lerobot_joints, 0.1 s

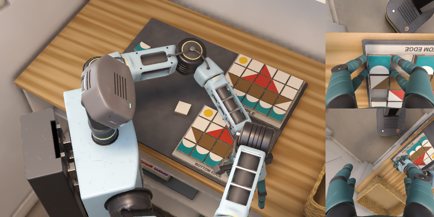R joints -27 135 56 114 -47 89 145, 372 -176 335, 0 0 -100, 0 100 0, 112, tips 19 -66 131, 19 66 131, -19 66 131, -19 -66 131. L joints 86 10 -105 85 -93 74 -150, 445 -18 37, 0 0 -100, -70 71 0, 52, tips 18 34 130, 19 -34 131, -19 -35 131, -19 34 131. Torso joints 694. Base. Camera 76 -668 1509, 10 54 -83, 97 -24 -4
{"right_j1.pos": -27.3, "right_j2.pos": 134.8, "right_j3.pos": 55.6, "right_j4.pos": 114.4, "right_j5.pos": -47.2, "right_j6.pos": 88.8, "right_j7.pos": 145.4, "right_grip.pos": 100, "right_thumb_x.pos": 18.6, "right_thumb_y.pos": -65.8, "right_thumb_z.pos": 131.2, "right_index_x.pos": 18.6, "right_index_y.pos": 65.7, "right_index_z.pos": 131.2, "right_middle_x.pos": -18.6, "right_middle_y.pos": 65.7, "right_middle_z.pos": 131.2, "right_ring_x.pos": -18.6, "right_ring_y.pos": -65.7, "right_ring_z.pos": 131.2, "left_j1.pos": 86.4, "left_j2.pos": 10.5, "left_j3.pos": -104.5, "left_j4.pos": 85.4, "left_j5.pos": -92.7, "left_j6.pos": 74.5, "left_j7.pos": -149.5, "left_grip.pos": 47, "left_thumb_x.pos": 18.5, "left_thumb_y.pos": 34.1, "left_thumb_z.pos": 130.4, "left_index_x.pos": 18.6, "left_index_y.pos": -34.1, "left_index_z.pos": 130.8, "left_middle_x.pos": -18.6, "left_middle_y.pos": -34.7, "left_middle_z.pos": 130.9, "left_ring_x.pos": -18.6, "left_ring_y.pos": 34.2, "left_ring_z.pos": 130.7, "t1.pos": 693.7, "forward.pos": 0.0, "left.pos": 0.0, "turn_left.pos": 0.0}

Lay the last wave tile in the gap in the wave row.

{"right_j1.pos": -27.3, "right_j2.pos": 134.8, "right_j3.pos": 55.6, "right_j4.pos": 114.4, "right_j5.pos": -47.2, "right_j6.pos": 88.8, "right_j7.pos": 145.4, "right_grip.pos": 100, "right_thumb_x.pos": 18.6, "right_thumb_y.pos": -65.8, "right_thumb_z.pos": 131.2, "right_index_x.pos": 18.6, "right_index_y.pos": 65.7, "right_index_z.pos": 131.2, "right_middle_x.pos": -18.6, "right_middle_y.pos": 65.7, "right_middle_z.pos": 131.2, "right_ring_x.pos": -18.6, "right_ring_y.pos": -65.7, "right_ring_z.pos": 131.2, "left_j1.pos": 86.7, "left_j2.pos": 10.6, "left_j3.pos": -104.3, "left_j4.pos": 85.6, "left_j5.pos": -92.4, "left_j6.pos": 74.8, "left_j7.pos": -149.6, "left_grip.pos": 48, "left_thumb_x.pos": 18.5, "left_thumb_y.pos": 34.4, "left_thumb_z.pos": 130.4, "left_index_x.pos": 18.6, "left_index_y.pos": -34.7, "left_index_z.pos": 130.9, "left_middle_x.pos": -18.6, "left_middle_y.pos": -35.1, "left_middle_z.pos": 130.9, "left_ring_x.pos": -18.6, "left_ring_y.pos": 34.4, "left_ring_z.pos": 130.8, "t1.pos": 693.7, "forward.pos": 0.0, "left.pos": -0.1, "turn_left.pos": 0.0}
